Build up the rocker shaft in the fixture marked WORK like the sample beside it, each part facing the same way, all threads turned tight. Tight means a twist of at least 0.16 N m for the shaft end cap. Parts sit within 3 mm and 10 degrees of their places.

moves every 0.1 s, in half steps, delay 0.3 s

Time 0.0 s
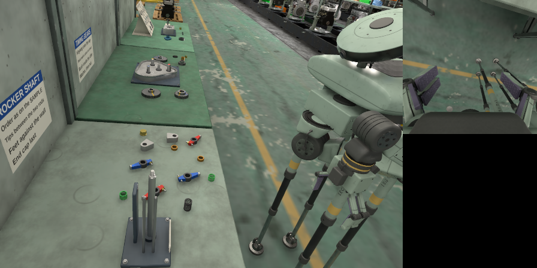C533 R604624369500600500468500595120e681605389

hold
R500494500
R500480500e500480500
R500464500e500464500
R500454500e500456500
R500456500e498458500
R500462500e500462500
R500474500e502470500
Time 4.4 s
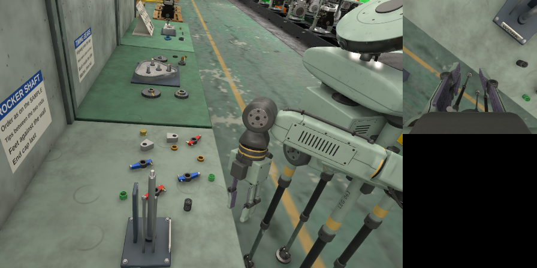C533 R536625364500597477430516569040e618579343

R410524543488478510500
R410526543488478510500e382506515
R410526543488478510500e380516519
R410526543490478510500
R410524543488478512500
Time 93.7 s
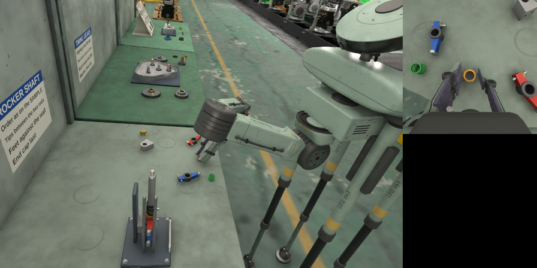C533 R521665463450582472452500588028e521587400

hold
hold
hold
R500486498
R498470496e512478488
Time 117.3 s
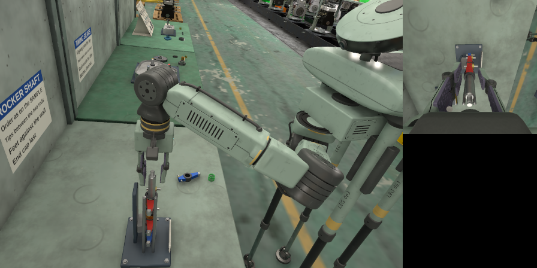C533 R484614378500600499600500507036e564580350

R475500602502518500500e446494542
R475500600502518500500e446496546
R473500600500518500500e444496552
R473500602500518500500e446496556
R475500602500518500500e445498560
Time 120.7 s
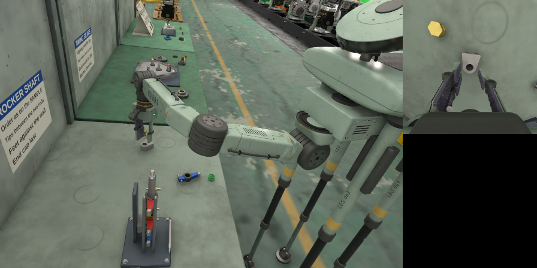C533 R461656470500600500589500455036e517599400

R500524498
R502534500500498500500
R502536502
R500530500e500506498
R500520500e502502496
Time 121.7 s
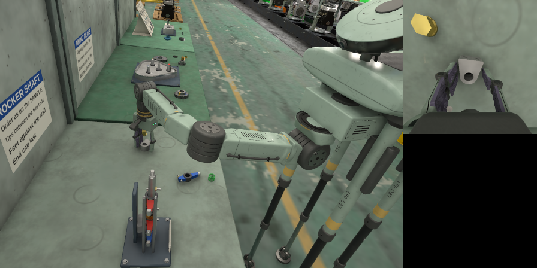C533 R462667470500600500590500457053e517604399

R500500500500500500460
R500500500500500500460
R500500500500500500460
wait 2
R500500500500500500460
R500500500500500500460
R500500500500500500462
hold
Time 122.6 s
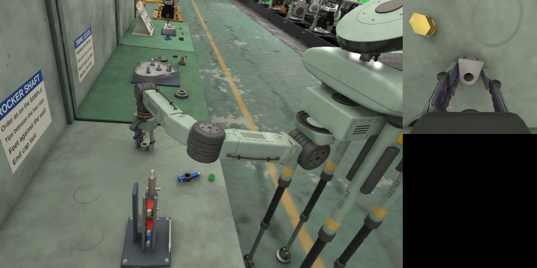C533 R462667470500600500590500457041e517604399

hold
hold
hold
R500486498
R500468496500496500500
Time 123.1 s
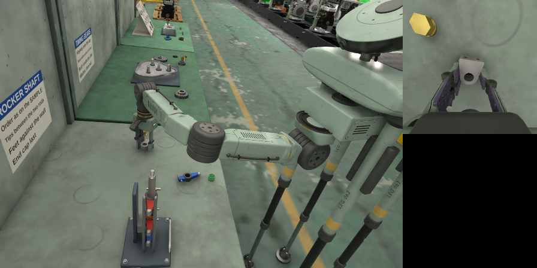C533 R462667470500600500590500457037e517604399

R502448486500488502500
R506438472500480500500
R512434452500464500500e522458462
R517438434500450500500e530454448
R517436422500442498500e536458442
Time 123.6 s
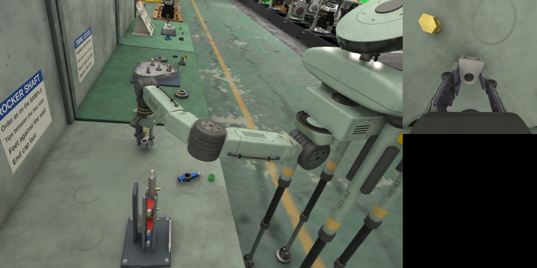C533 R462659468499600500593500463037e518599396

R517442422500442498500e538462446
R517444420500440498500e542462446
R519442420500440498500e544462450
R519442418500440500500e546462452
R517444420500440500500e548464456
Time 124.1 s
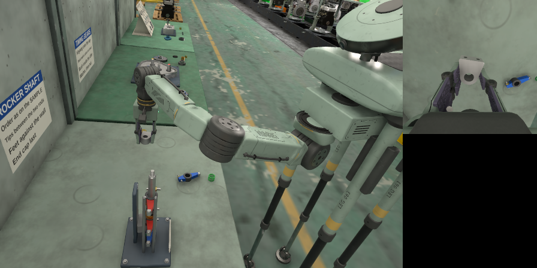C533 R466642449499600500599501511037e528587381

R519444420500440498500e542478460
R519442418500438498500e538490460
R517444420500440500500
R517444420500440500500
R519442420500440498500
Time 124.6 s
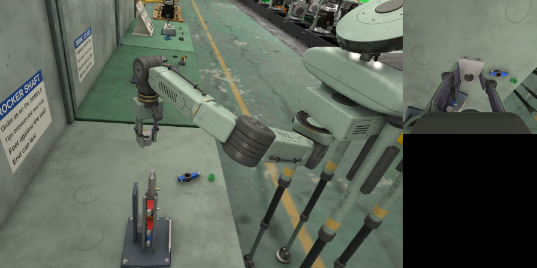C533 R471626426500600500577500564037e541580368

R519442420500440498500
R517442420498440500500e538482482
R517444422498442500500e534486484
R517448420500442498500e536478488
R519450418500446498500e540476490
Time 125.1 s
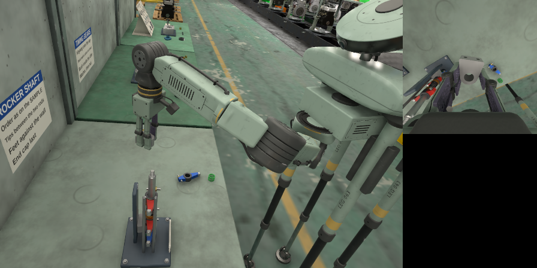C533 R476610404500600501529499596037e553574361

R519460412500456500500e538482488
R519474412500470500500e536490486
R517490422498484500500
R515504438498494500500
R510510452
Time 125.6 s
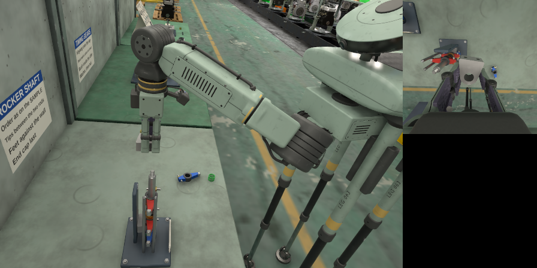C533 R481597381500600501480499598037e563569357

R506508466
R504506480
R504504488
R502502494
R500502498
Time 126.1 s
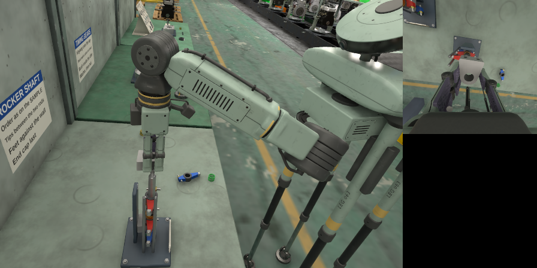C533 R484598367500600500476499597037e567571354

hold
hold
R500498500
hold
hold
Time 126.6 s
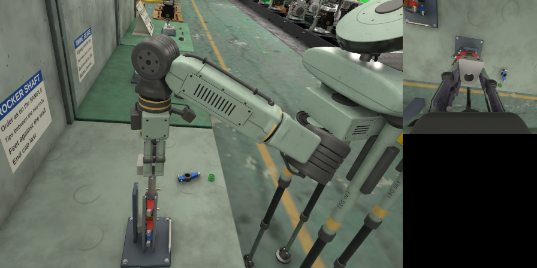C533 R485598365500600500476500597037e568572353

hold
R500502500
R500506500
R500510500
R500512500e506500498
R500510500
R500508500
R500510500
R500512498
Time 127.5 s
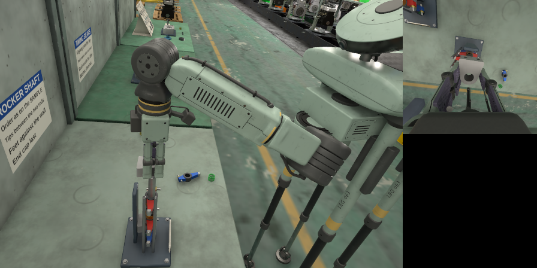C533 R485601365500600500476500597037e568572353

R500510498
R500510500
R502510500
R502510500
R500510500
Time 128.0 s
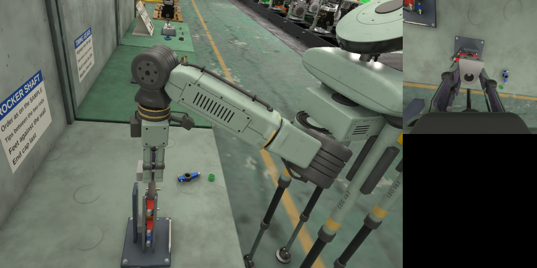C533 R485604365500600500476500597037e569574352

R500510500
R500508500
R500508500
R500510500
R500510500
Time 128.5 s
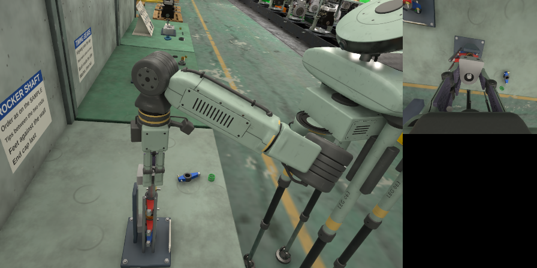C533 R485607365500600500476500597037e569575351

R500510500
R500510500
R500510500
R500510500
R500510500e504498498
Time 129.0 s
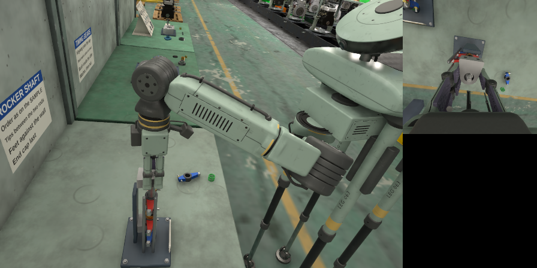C533 R485610365500600500476500597037e569576350

R500510500
R500508500
R500510500
R500510500
R500508500
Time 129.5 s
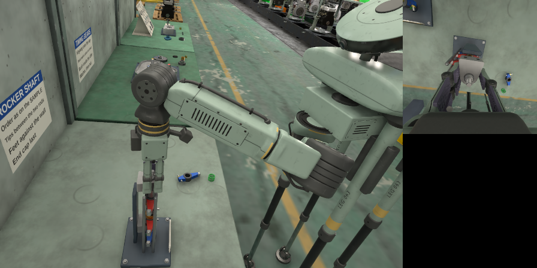C533 R485613365500600500476500597037e570577349

R500508500
R500510500
R500508500
hold
hold
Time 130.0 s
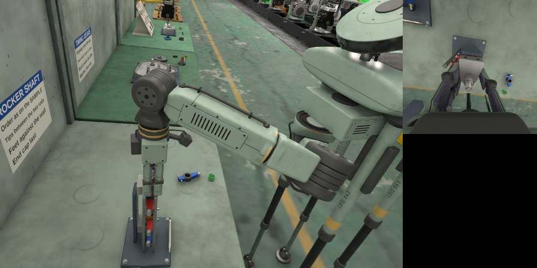C533 R485615365500600500476500597037e570579348

hold
R500504500
R500508500
R500510500
R500512500
R500512500
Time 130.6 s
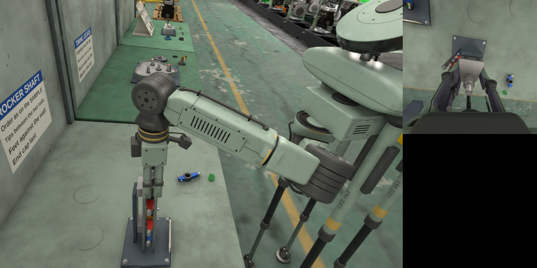C533 R485617365500600500476500597037e570579348

R500508500
R500504500
hold
hold
R500500500
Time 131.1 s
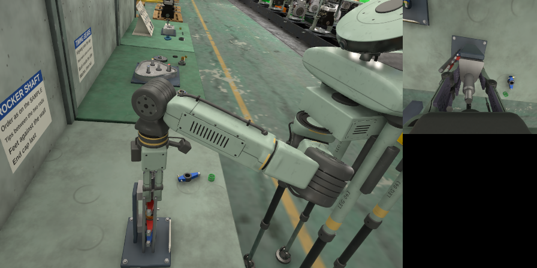C533 R485620365500600500476500597037e570581347

hold
hold
R500500500500500500510
R500500500500500500509
hold
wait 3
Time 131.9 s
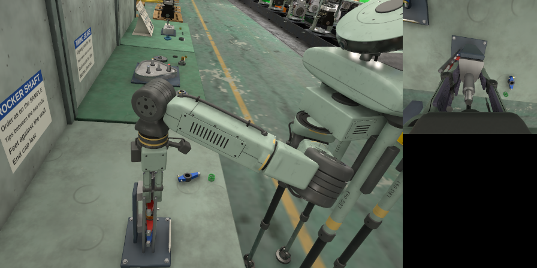C533 R485620365500600500476500597045e570581347

hold
hold
hold
R502486500
R504470500e504482508
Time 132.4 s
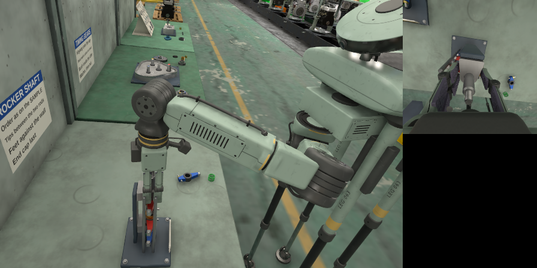C533 R485620365500600500476500597046e570581347

R518458506e516472508
R538456512
R562468525
R574486537500498500500
R556516556500494500500e542494490
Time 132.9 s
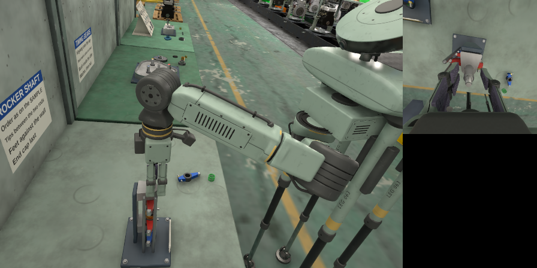C533 R489612367499600500476500597046e574576348

R531542572502492498500e516498496
R517556580502492498500e494508498
R511556578500492498500e474532492
R511558580502492500500e466536492
R509556578502492500500
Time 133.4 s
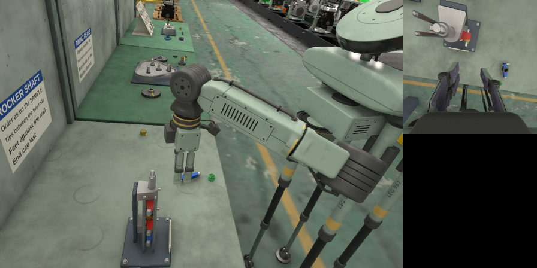C533 R502617383499600500471500596046e582575346

R511558578500490500500
R511558578500490500500e456534502
R511558580502492500500e448540504
R509556578502492500500e452520514
R511556576500492500500e454506520
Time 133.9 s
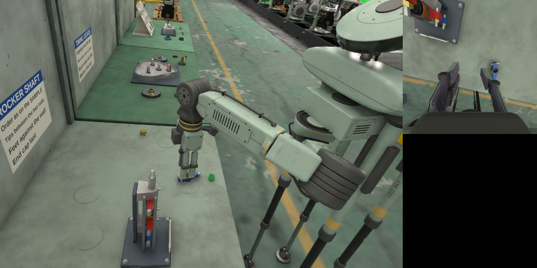C533 R505633405500600499462500593046e572583345

R511558574500492500500e452506522
R509552562502492500500e458508520
R506544548502494500500e466508518
R506532534
R504524524500498500500
